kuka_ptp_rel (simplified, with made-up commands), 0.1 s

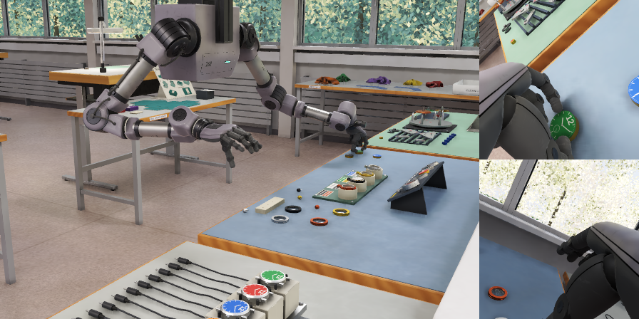R joints -42 22 135 -25 -22 55, 364 -300 190, 61 13 -78, 79 -16 59, 96, tips 15 -12 123, 26 105 124, 5 106 125, -16 106 122, -40 102 103. L joints 2 40 70 4 -65 80, 390 685 6, 1 0 -100, -16 -99 0, 18, tips 16 -22 109, 23 -67 110, 5 -44 75, -11 -40 66, -27 -38 60. Torso joints 547. Base. Camera 1129 -1619 563, -49 83 -24, 86 51 1

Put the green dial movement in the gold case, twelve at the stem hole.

R: PTP_REL {A1 0.02, A2 -0.05, A3 0.01, A4 0.08, A5 -0.01, A6 -0.12}
L: GRIP(2.7)
L: SET_thumb({thumb_x 0.9, thumb_y -2.4, thumb_z -1.0})
L: SET_middle({middle_x 0.0, middle_y 0.0, middle_z -1.0})
L: SET_ring({ring_x 0.0, ring_y 0.0, ring_z -1.0})
